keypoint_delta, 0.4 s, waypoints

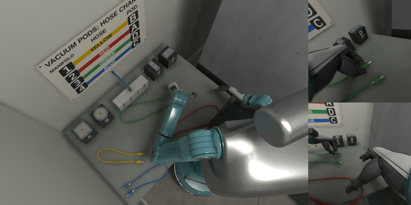R 373 1050 414, -62 77 -12, -18 1 98, 96, tips 15 -12 123, 21 106 124, 4 106 125. L 141 1114 489, 25 96 12, 44 0 -90, 10, tips 15 -34 125, 24 -60 125, 7 -58 125. Base. Camera 1181, 0 94 35, 100 -1 0

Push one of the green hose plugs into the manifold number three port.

R500500500 L469501471500494544497495518t501489497i499505498m499505498 B500500500
